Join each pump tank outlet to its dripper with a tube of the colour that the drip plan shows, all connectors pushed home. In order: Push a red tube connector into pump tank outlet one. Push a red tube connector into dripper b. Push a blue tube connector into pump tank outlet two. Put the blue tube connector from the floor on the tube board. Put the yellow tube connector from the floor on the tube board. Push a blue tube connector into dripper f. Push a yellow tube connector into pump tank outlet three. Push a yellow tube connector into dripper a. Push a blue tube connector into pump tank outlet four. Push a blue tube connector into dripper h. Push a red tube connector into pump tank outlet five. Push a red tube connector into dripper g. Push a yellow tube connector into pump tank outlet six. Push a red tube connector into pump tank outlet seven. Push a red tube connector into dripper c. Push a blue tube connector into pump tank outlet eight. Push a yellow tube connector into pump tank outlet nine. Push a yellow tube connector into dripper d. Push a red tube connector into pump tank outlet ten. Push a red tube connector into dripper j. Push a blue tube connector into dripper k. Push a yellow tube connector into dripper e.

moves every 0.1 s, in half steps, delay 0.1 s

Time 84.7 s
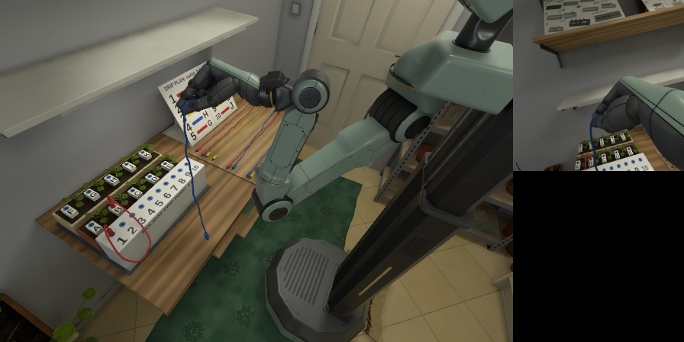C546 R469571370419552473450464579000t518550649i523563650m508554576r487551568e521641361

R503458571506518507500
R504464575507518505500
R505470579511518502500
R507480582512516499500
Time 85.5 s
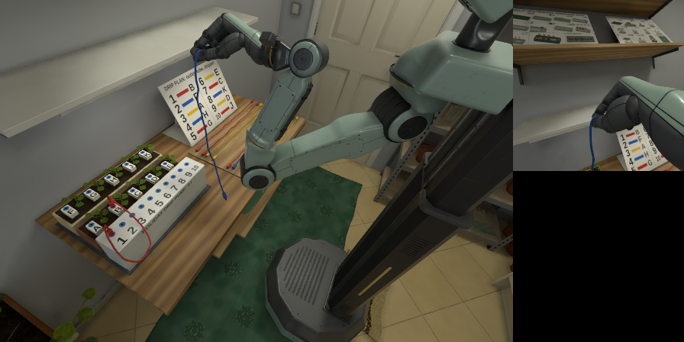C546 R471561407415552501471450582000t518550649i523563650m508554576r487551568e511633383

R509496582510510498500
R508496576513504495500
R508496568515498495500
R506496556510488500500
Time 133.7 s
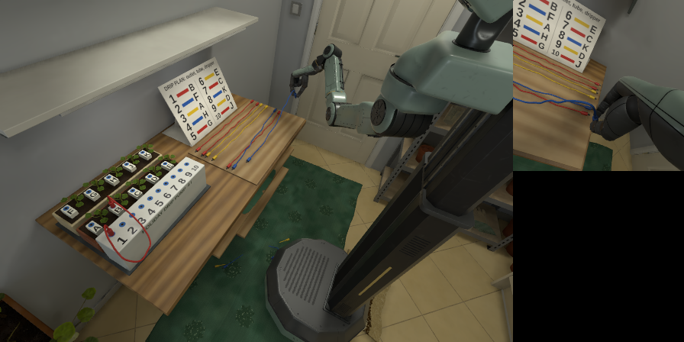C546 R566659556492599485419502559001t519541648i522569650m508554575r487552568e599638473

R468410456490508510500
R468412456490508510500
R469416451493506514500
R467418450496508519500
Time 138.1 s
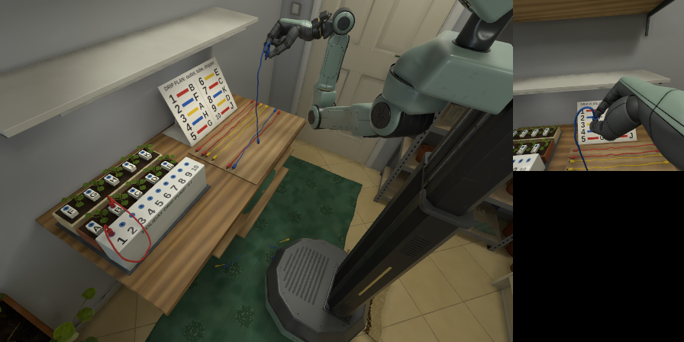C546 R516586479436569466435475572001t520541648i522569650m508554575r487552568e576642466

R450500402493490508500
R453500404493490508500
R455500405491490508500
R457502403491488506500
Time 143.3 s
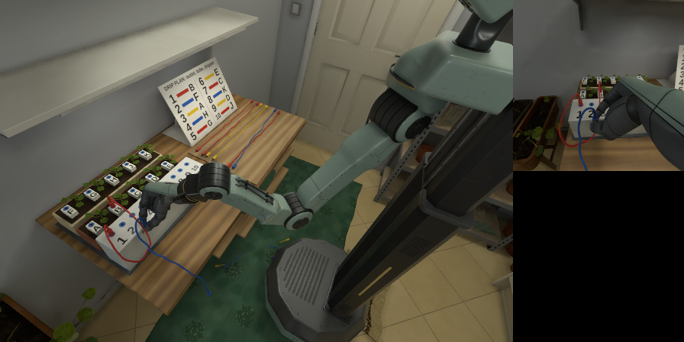C546 R438653343458583463433500574001t519541648i522569650m508554575r487552568e545665366

hold
hold
hold
hold
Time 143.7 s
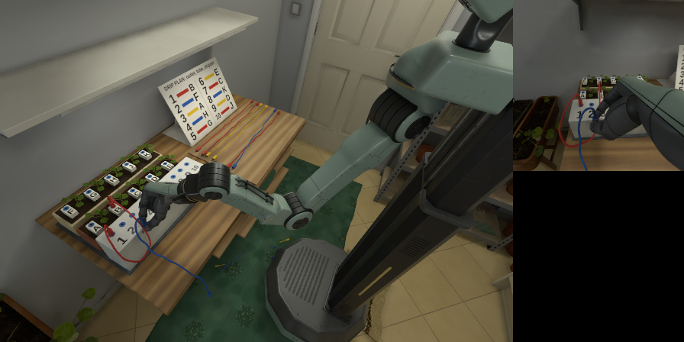C546 R437653343458583462433500574001t519541648i522569650m508554575r487552568e545665366

hold
hold
hold
R471502510498500498500
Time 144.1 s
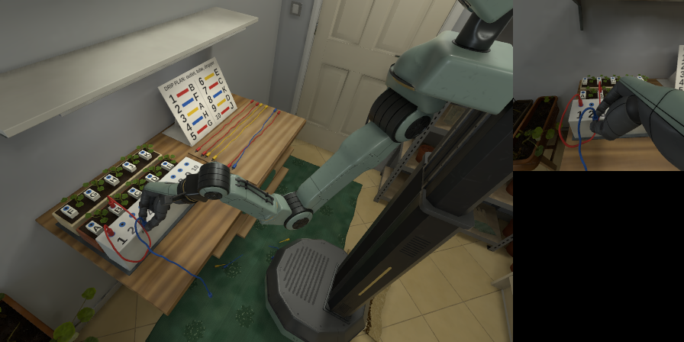C546 R437653343458583462433500574001t519541648i522569650m508554575r487552568e545665366

R443504522497500497500
R432506527497500497500t503514496
R432506527495500497500
R436506526495502497500
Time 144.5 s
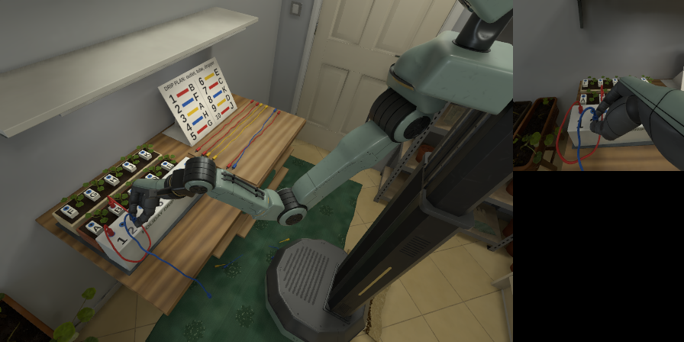C546 R426654347461583461433503574001t519541648i522569650m508554575r487552568e536660369

R443510522496502499500
R459522517
R478534511
R493528504500500500500
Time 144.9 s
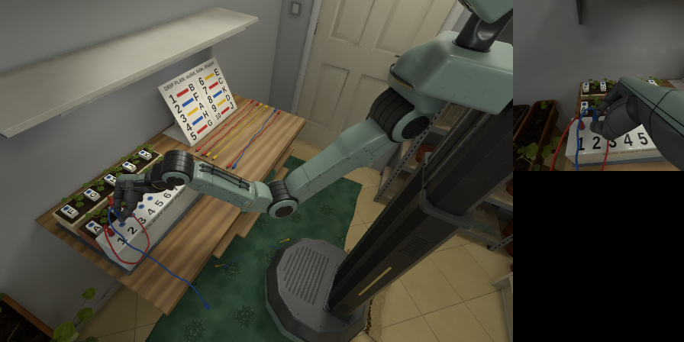C546 R415658351462583459433506574001t519541648i522569650m508554575r487552568e532657371

R500516500
R500506500
hold
hold
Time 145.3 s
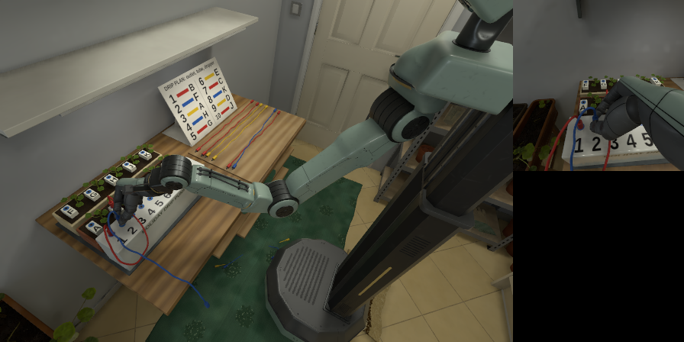C546 R414661351462583459433506574001t519541648i522569650m508554575r487552568e532657372

hold
hold
hold
hold
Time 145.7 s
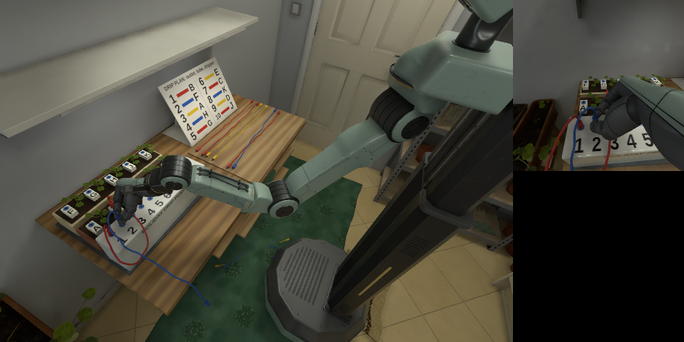C546 R414661351462583459433506574001t519541648i522569650m508554575r487552568e532657372

hold
hold
R500508500
R500512500t504514496
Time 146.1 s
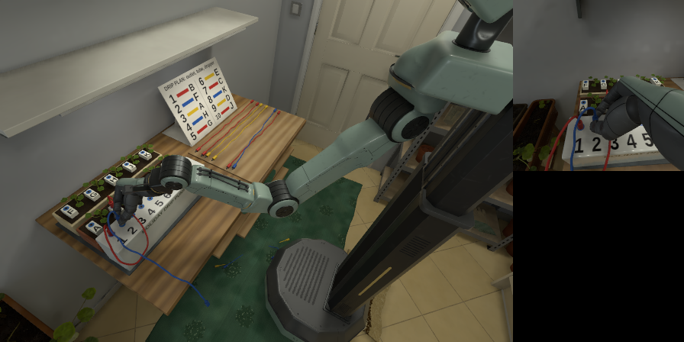C546 R414661351462583459433506574001t519541648i522569650m508554575r487552568e533657372

R502510500
Rt501514496i502485495
hold
hold
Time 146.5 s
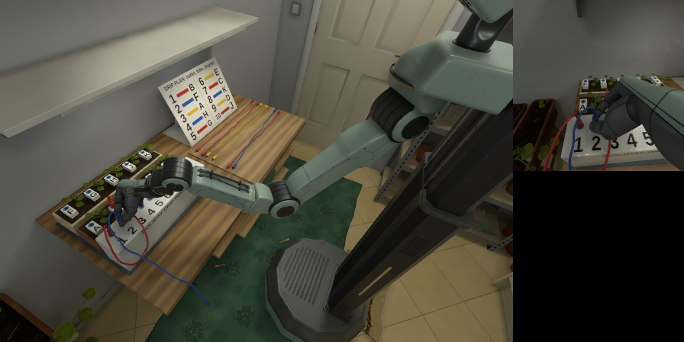C546 R415662351461582459433506574001t520541649i522568650m508554575r487552568e533658372

R500506500t502519494i503481493
R500508500500500498500
R500510498t502520493i504480492
R500512498
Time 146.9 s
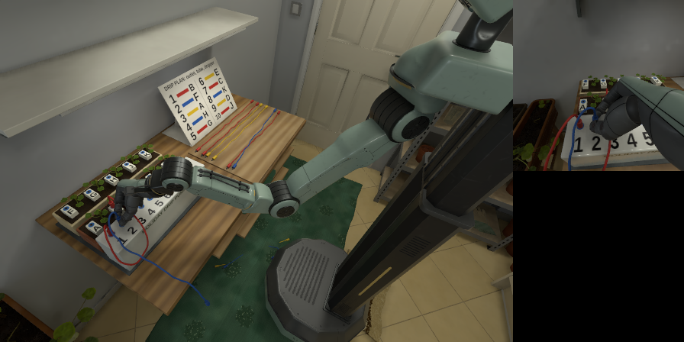C546 R414663351461582458433506574001t519541649i522568650m508554575r487552568e533658372

hold
hold
hold
hold
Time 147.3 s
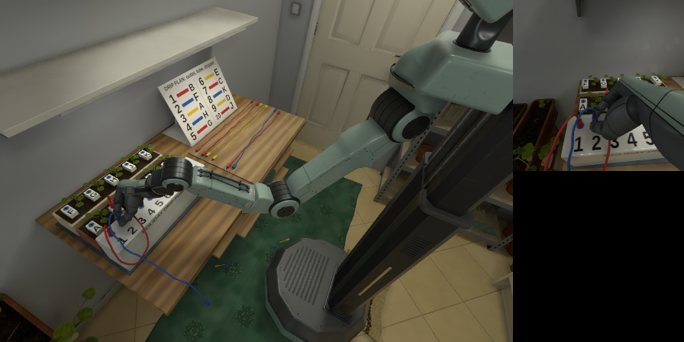C546 R415663351461582458433506574000t520542648i524568650m508554575r487552568e533658372

hold
R500500500t502519494i501481493
R500490500t502518494i501482493
R498490500t502517495i501483494
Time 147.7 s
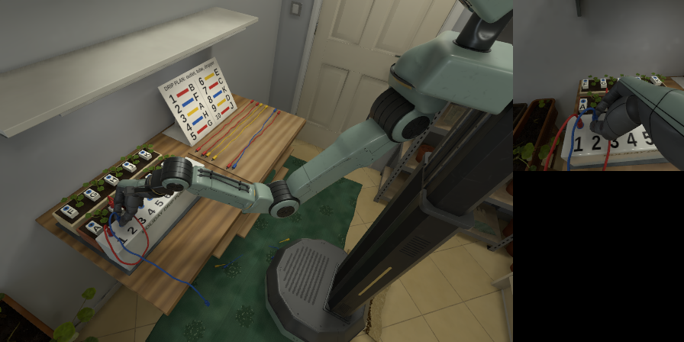C546 R415662351462583458433506574000t518542648i522568650m508554575r487552568e533657372

R500492500t503516495
R500496500i503484494
R498498498
R498504498t504515495
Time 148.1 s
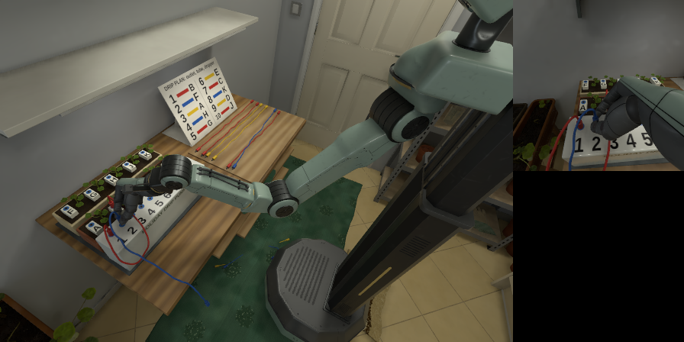C546 R414661351462583459433506574000t517541648i522568650m508554575r487552568e532657371

R498506500
R500510500i502485495
R500510500
R500508500t503515496
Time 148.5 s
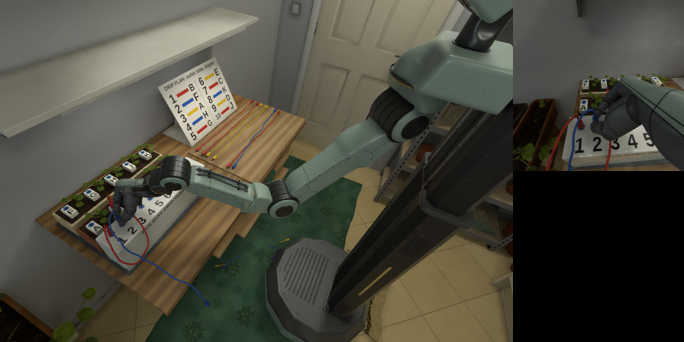C546 R414662351462583459433506574000t518541648i522568650m508554575r487552568e532657372

R500506500500500500500
hold
hold
R500498500
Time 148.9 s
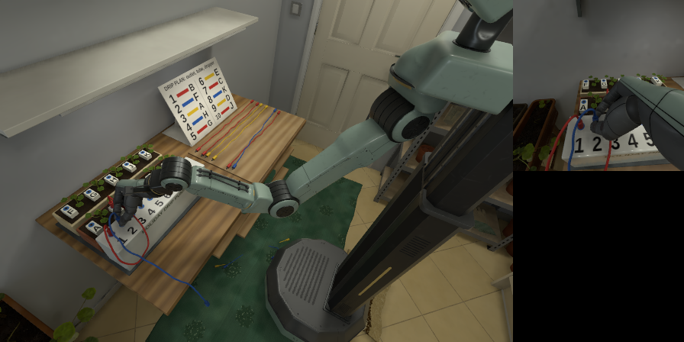C546 R414662351461582458433506574001t518541649i522568651m508554575r487552568e533657372

R500492498
R500490498
hold
R502498500
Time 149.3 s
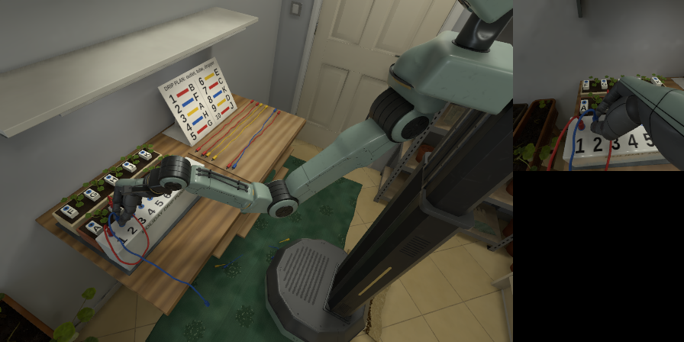C546 R414661351462583459433506574001t517541649i522568651m508554575r487552568e532657371

R503500497
R503502497
R502506500
R500508502
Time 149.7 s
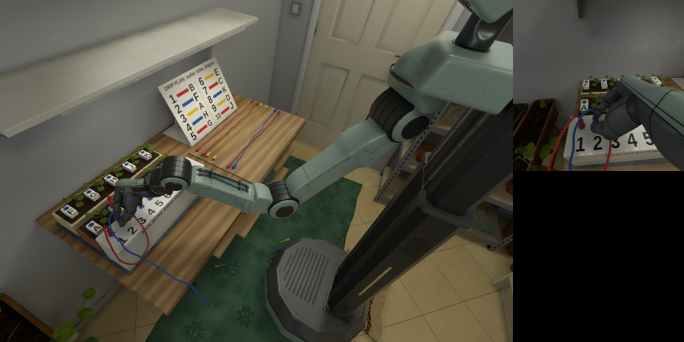C546 R415661350462583459433506574001t517541649i522568651m508554575r487552568e533657371

R500510502
R500508500
hold
hold
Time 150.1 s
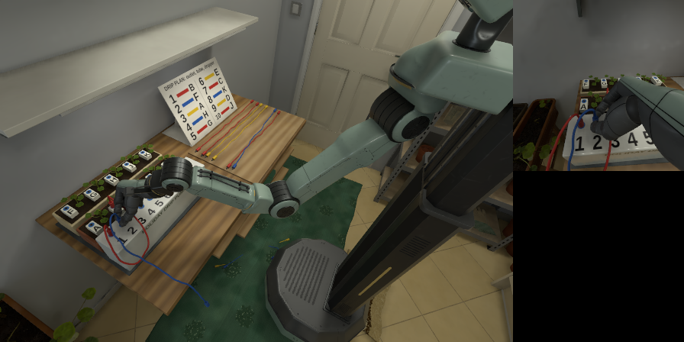C546 R415662351461582458433506574001t518541649i522568651m508554575r487552568e533658371

R498498500
R500492500
R500490498
R500492500
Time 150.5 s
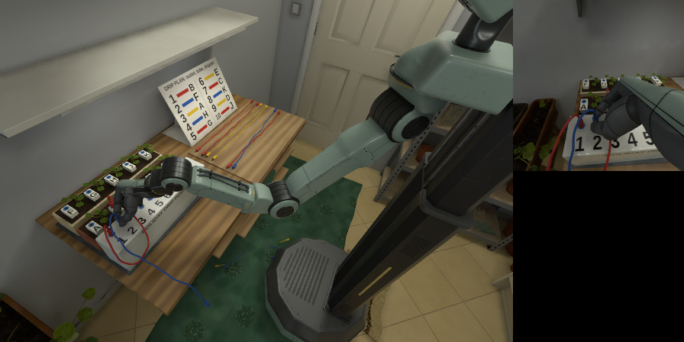C546 R415662351462583458433506574001t517541649i522568651m508554575r487552568e532657371

R497498505
R495500507
R497502505
R498506502
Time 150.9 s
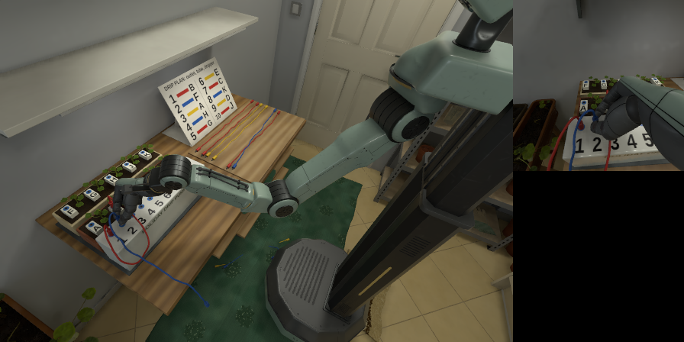C546 R414661351462583458433506574001t517541649i522568651m508554575r487552568e532657372

R500510500
R502510500
R502508500t504515496i502486495
R500504500t503516495i502485494
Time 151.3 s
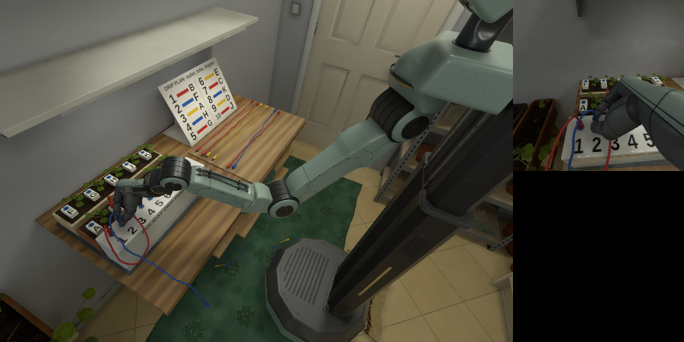C546 R414663351462582458433506574001t517541649i522568651m508554575r487552568e533657372

hold
hold
R500504500t504518495i503483494
R502508500t504520494i504480493
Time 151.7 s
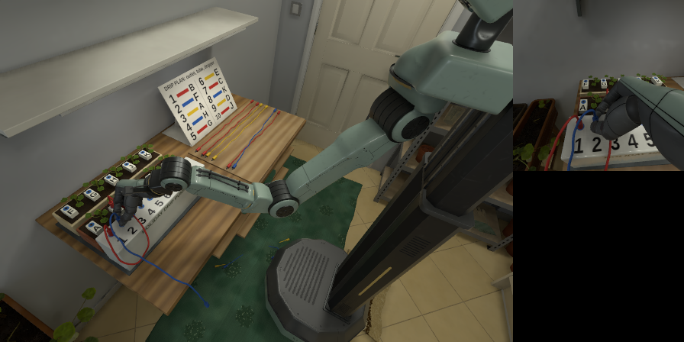C546 R414663351462582458433506574001t518541649i522568650m508554575r487552568e533657372

R502510500t504521493
R500510500
Ri501480492
hold
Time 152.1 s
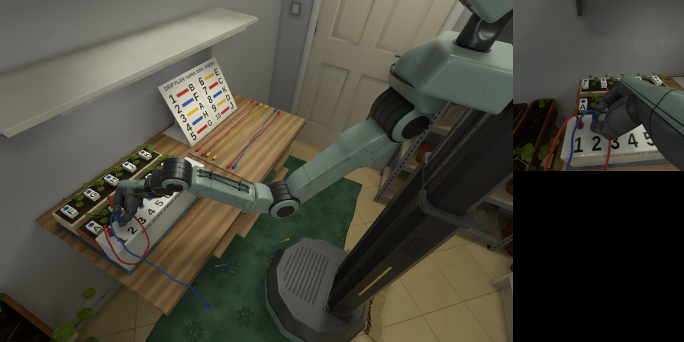C546 R414663351461582458433506574000t518542649i525568651m508554575r487552568e533658372

hold
R502512500502500502500
R504514499501500506500t505532487i505469485m500500502r500499501
R504520499501500504500t508544478i509457475
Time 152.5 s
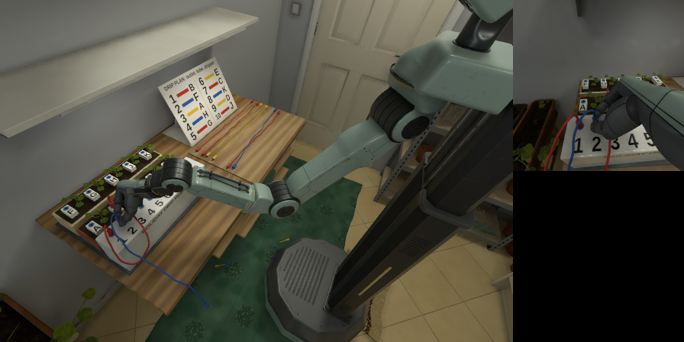C546 R414664351460582459433504574000t518542649i522568651m508554575r487552568e535659372

R504528499t508545477i509457474m500500501
R502540500501500496500i508457474m500500499r500501499
R502554498503500493500i509456474
R502552498
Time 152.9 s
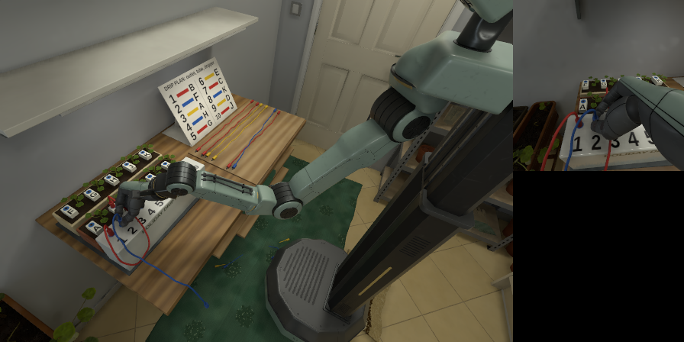C546 R414666351458581459433503574000t518543648i523568650m508554576r487552568e536660372

R504542499
R500526500501500496500
R498508500502500498500
R500506500
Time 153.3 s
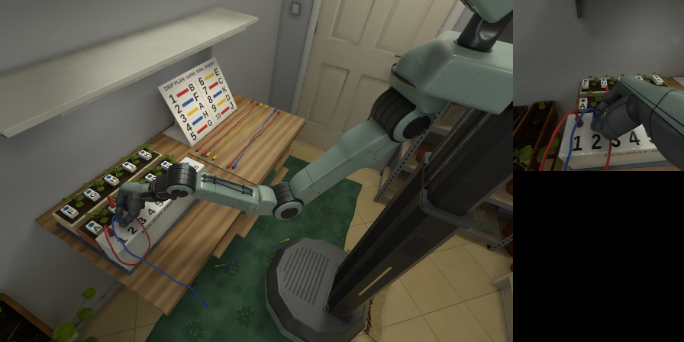C546 R414666351458581459433502574000t518543648i522568651m508554576r487552567e536660372

R500506500
R500506502500500500500
hold
hold
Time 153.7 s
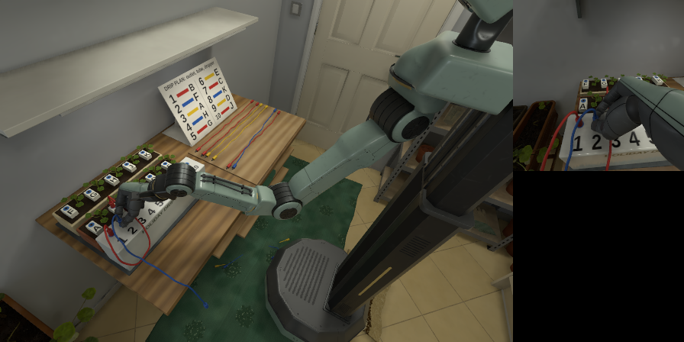C546 R414665351458581459433502574000t517543648i522568651m508554576r487552567e536660372

R500500500t508542480i509457476
R500494502t507538483i508461480
R500494502t507535485i507464482
Rt506533487i506466484
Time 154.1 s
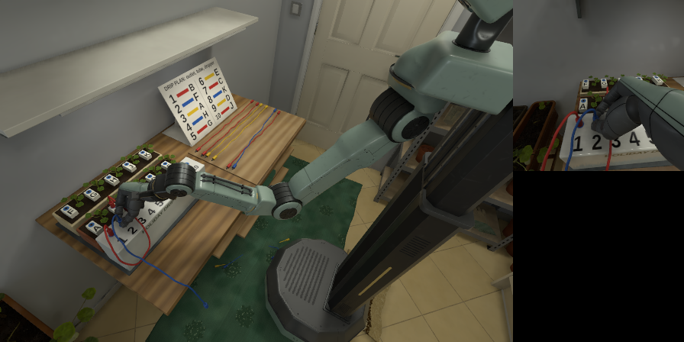C546 R414665351458581459433502574000t517543648i522568651m508554576r487552567e536660372

Rt506532487i506468485
Rt506530488i506469486
Ri505469486
R500498500t505523492i504477490m500500502r500499503
Rt504511497i502490496m500499509r500497508
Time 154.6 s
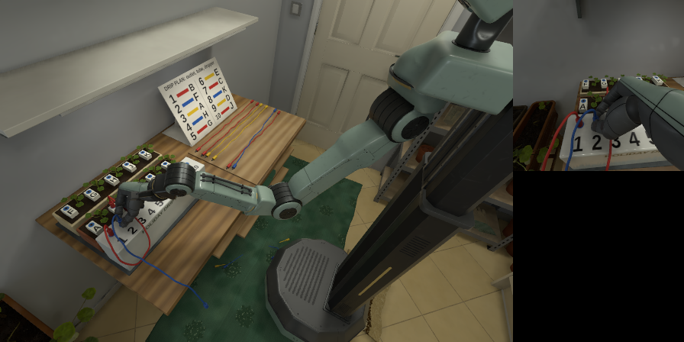C546 R414665351458581459433502574000t516543648i522568651m508554576r487552567e536660372

Rt503499500i499502499m500499508r500499508
Rt503494500i498507499m500499510r500498508
Rt503492500i498509499r500499505
Rt503493500i499509500m500500504
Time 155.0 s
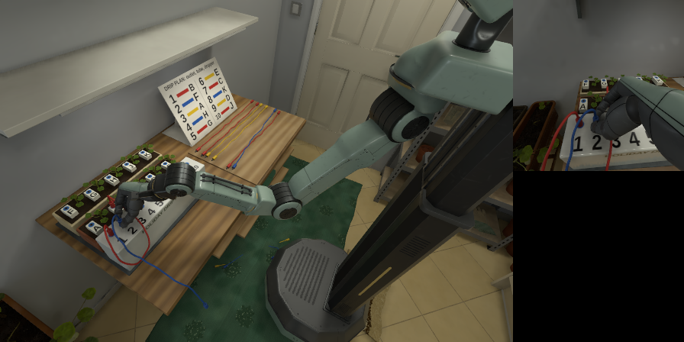C546 R414665351458581459433502574004t519539649i521572650m508552587r487549578e536660372

Rt501497500i499507500m499501503
R505500503t500501500
R522480518
R540456534t499499500i499504500m500499500
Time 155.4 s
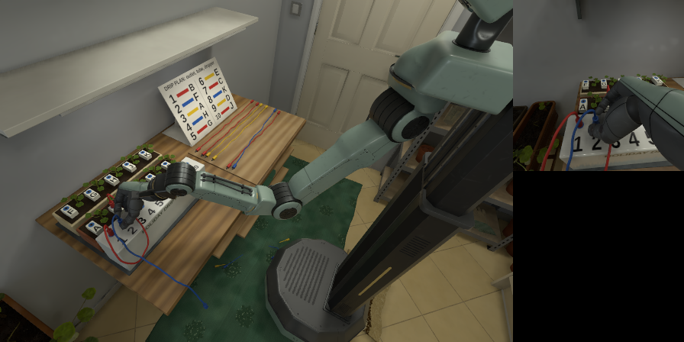C546 R415664352458581459433502574012t520535649i521579649m508553591r487549579e537661373

R553434536m500499499
R564426529502498498500
R579436516503496497500i500499501
R593452503507494494500i500497501m500500499
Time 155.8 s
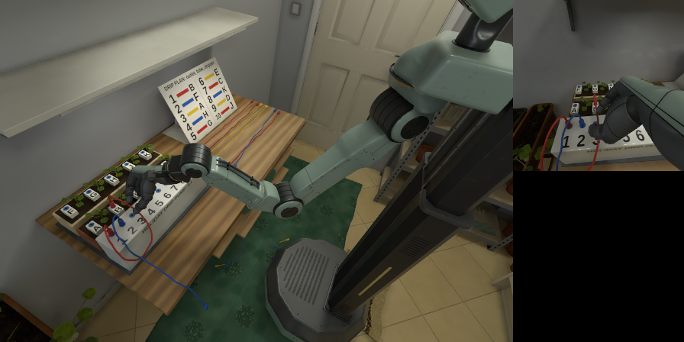C546 R428650359458581460432502574015t519534649i520582650m508553591r487549579e539663375

R602462497507492494500
R604464496507492494500
R605466496507492494500
R597470494507492496500
